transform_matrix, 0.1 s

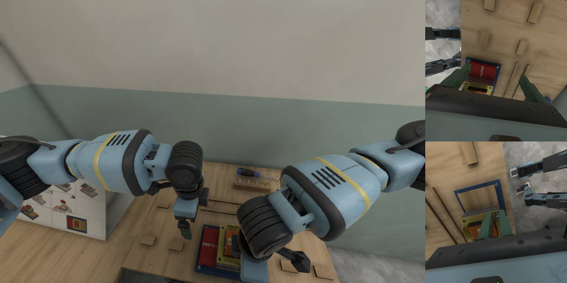R 296 -86 87, 0 -1 -100, -99 16 0, 15. L 397 55 132, 0 0 -100, 99 -15 0, 106. Head 0 38. Camera 182 0 564, 79 0 -62, 0 -100 0
right matrix: -0.161 -0.987 -0.001 0.296 -0.987 0.161 -0.009 -0.086 0.009 -0.001 -1.000 0.087; gripper: 0.015
left matrix: 0.154 0.988 0.004 0.397 0.988 -0.154 0.005 0.055 0.005 0.003 -1.000 0.132; gripper: 0.106
head: 0.000 0.665

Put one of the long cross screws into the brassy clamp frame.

right gripper: 0.005
